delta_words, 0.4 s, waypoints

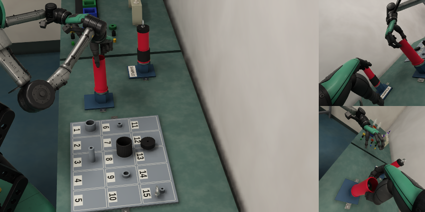R -232 1002 1726, -1 100 -1, 6 2 100, 39, tips 14 20 124, 24 73 125, 6 74 125, -10 40 62, -21 40 56. L -278 1028 1957, 64 70 -32, -63 71 31, 96, tips 15 12 123, 21 -106 124, 4 -106 125, -12 -107 122, -28 -104 102. Base. Camera 1184, 0 58 82, 100 0 0

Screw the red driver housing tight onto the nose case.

R away 2 cw 48 tipright 1 close 14t503511498i499495499m500495499r500500496l500500497 L away 1 B500500500
